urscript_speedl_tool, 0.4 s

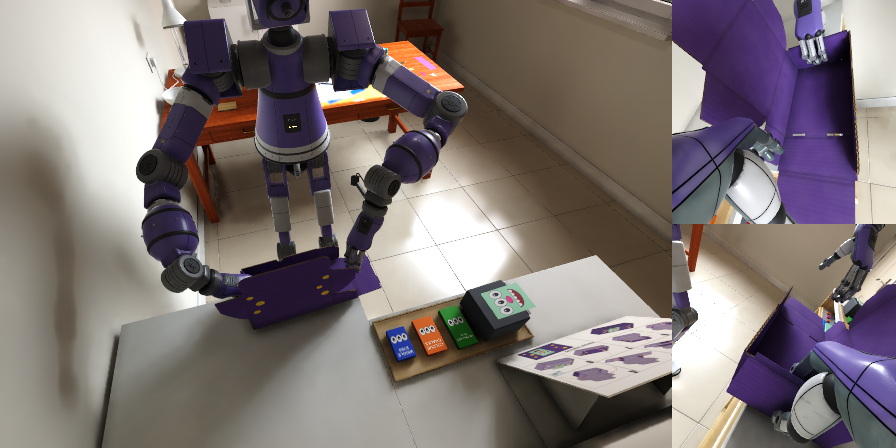R -260 815 447, 0 100 0, 96 0 27, 9, tips 15 40 122, 21 63 125, 4 65 123, -13 65 122. L 64 726 554, 12 98 18, 54 -22 81, 96, tips 15 11 123, 21 -105 124, 4 -106 125, -13 -106 122. Base. Camera 1644, -1 75 67, 100 1 0

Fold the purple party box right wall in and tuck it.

speedl(in_tool([0.000, 0.001, 0.001, 0.00, 0.00, 0.00]), a=5) # right
rq_move(161) # right
set_thumb([0.000, -0.040, 0.003]) # right
set_index([0.000, 0.022, 0.000]) # right
set_middle([0.000, 0.019, 0.003]) # right
set_ring([0.000, 0.017, 0.000]) # right
speedl(in_tool([0.000, 0.000, 0.000, 0.00, 0.00, 0.00]), a=5) # left
rq_move(0) # left
set_thumb([0.000, 0.000, 0.000]) # left
set_index([0.000, 0.000, 0.000]) # left
set_middle([0.000, 0.000, 0.000]) # left
set_ring([0.000, 0.000, 0.000]) # left
set_base([0.000, 0.000, 0.000])
